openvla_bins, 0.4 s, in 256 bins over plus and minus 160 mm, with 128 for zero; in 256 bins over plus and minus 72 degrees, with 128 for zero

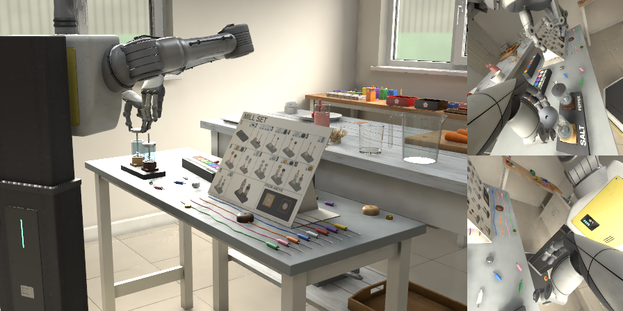R -271 -140 1978, 1 98 22, -19 21 -96, 61, tips 12 12 134, 26 89 135, 7 89 135, -11 43 71. L -371 -104 2169, -1 98 18, -92 -8 37, 42, tips 14 -21 134, 26 -79 135, 7 -79 135, -11 -47 60. Base. Camera 529, 0 -98 -22

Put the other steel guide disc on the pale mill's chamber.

128 128 128 128 128 128 150 128 128 128 128 128 128 128 128 128 128 128 128 128 154 134 128 128 128 67 128 128 128 128 128 128 128 128 128 128 128 128 128 128 128
